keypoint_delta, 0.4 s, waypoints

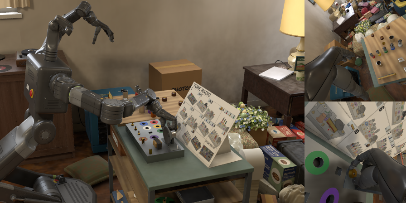R 93 943 1786, 5 92 -39, 99 -1 11, 4, tips 3 33 124, 26 59 126, 7 45 69, -10 42 61, -21 40 56. L -290 602 2330, 0 100 0, -88 0 -47, 96, tips 15 12 123, 21 -106 124, 4 -106 125, -13 -107 122, -28 -104 102. Base. Camera 1006, 0 39 92, 100 -1 0

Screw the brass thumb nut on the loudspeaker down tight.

R500502500503500500494500499t516512495i492488495m500500499r500500500l501500499 L500500500 B500500500
